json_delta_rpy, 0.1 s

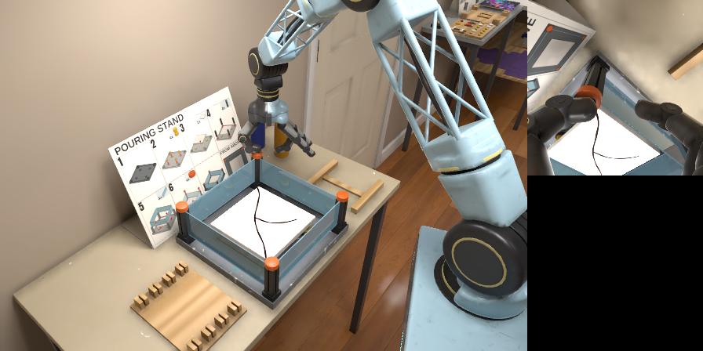R 613 -383 139, -3 6 -100, -92 -38 0, 40, tips 0 -32 155, 30 123 159, 0 32 160, -30 124 157. Base. Camera 251 622 897, 27 -73 -62, -94 -35 0

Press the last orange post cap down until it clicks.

{"arm": {"position": {"x": 0.5, "y": 0.0, "z": -0.7}, "grip": 0.30, "thumb": {"thumb_x": 0.0, "thumb_y": -1.4, "thumb_z": 1.2}}}
